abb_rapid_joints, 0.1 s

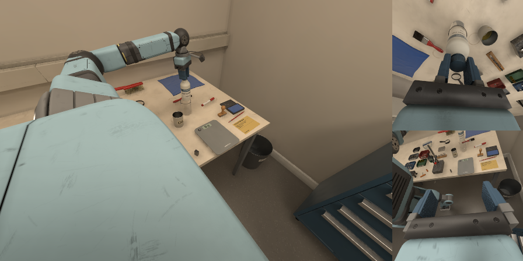R joints 52 26 -26 109 -74 82 -26, 530 -102 423, -15 92 -37, 99 13 -8, 94. L joints -30 85 36 95 86 -95 127, 453 708 260, 2 0 -100, -83 -56 -1, 30. Torso joints 277. Camera 112 67 577, 38 58 -73, 84 -55 0
T_ROB_R: MoveAbsJ [51.6,25.8,-25.9,108.8,-74.1,82.2,-26.4], vmax, fine, tool0;
T_ROB_R: g_MoveTo 94.0;
T_ROB_L: MoveAbsJ [-29.9,84.9,35.8,95.3,86.3,-95.2,126.6], vmax, fine, tool0;
T_ROB_L: g_MoveTo 30.0;
Set_torso [276.6];

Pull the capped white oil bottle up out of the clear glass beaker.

T_ROB_L: MoveAbsJ [-26.8,83.2,38.2,97.6,87.0,-95.8,117.0], vmax, fine, tool0;
T_ROB_L: g_MoveTo 0.0;
